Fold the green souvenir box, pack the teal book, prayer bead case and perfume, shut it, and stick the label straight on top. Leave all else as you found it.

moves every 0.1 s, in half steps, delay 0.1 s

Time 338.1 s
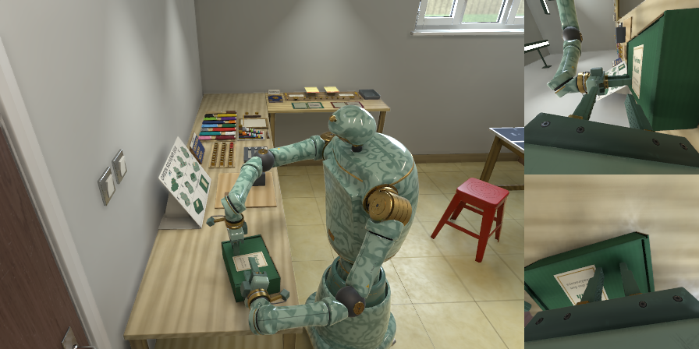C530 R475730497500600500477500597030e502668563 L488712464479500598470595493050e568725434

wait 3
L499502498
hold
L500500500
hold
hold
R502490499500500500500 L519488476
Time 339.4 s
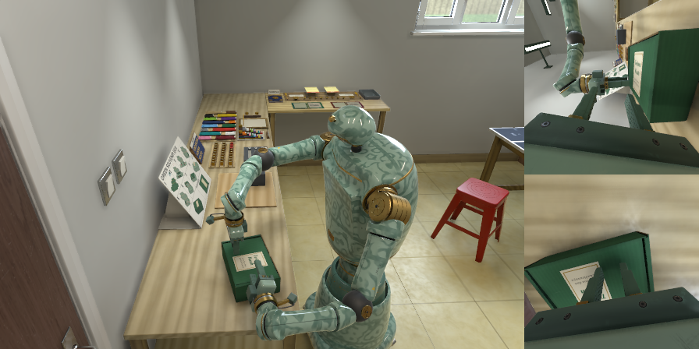C530 R475726495500600500476500597030e502666561 L494708456478500598470595493050e574724428

R521502435500494500500 L511494490
R513516459
R505526483
R501526497
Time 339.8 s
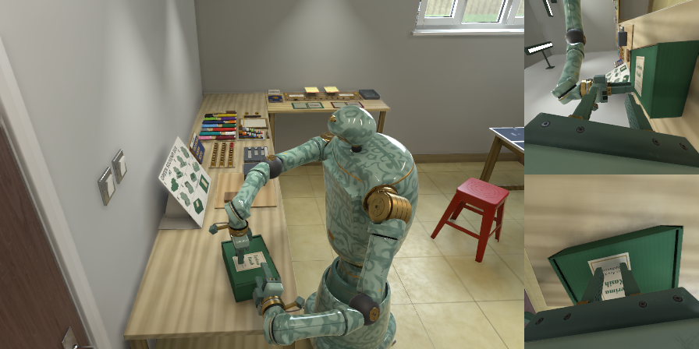C530 R479727482501600500473500596030e510667547 L498706452479500598470595493050e576723425

R500520500
hold
R501506502500498500500
R506490504
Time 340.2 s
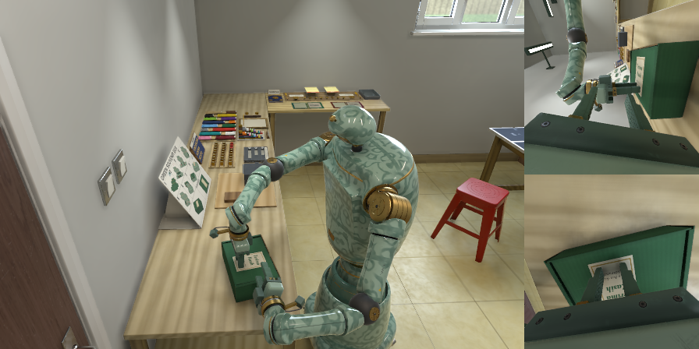C530 R479730482500600500473500596029e510669546 L498706453479500598470595493050e576723425

R515474505
R536474511
R550490516
R539510514
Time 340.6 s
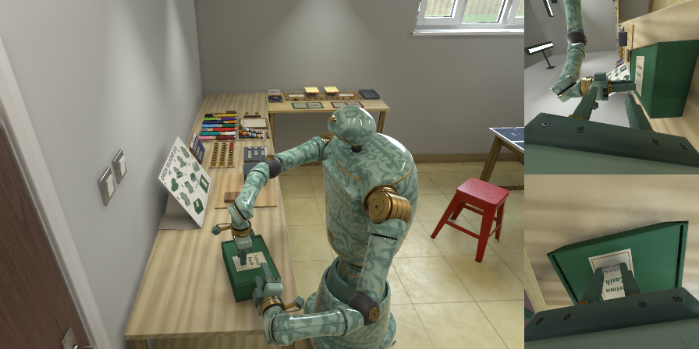C530 R483726483500600500472500596030e508667550 L498706452479500598470595493050e576723425

R520522508
R509524501
R504520501
hold
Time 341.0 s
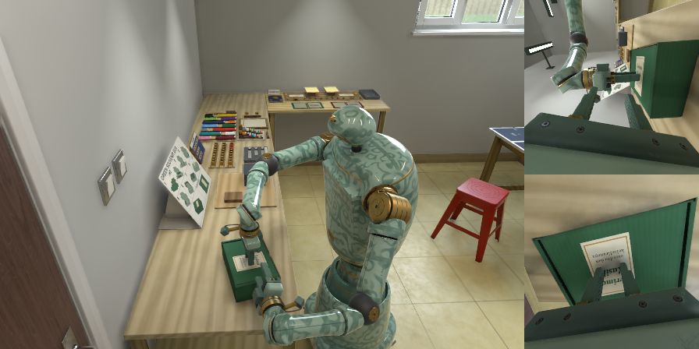C530 R488730484500600500472500596030e506668554 L498706452479500598470595493050e576723425

hold
hold
R501488502
R500464506
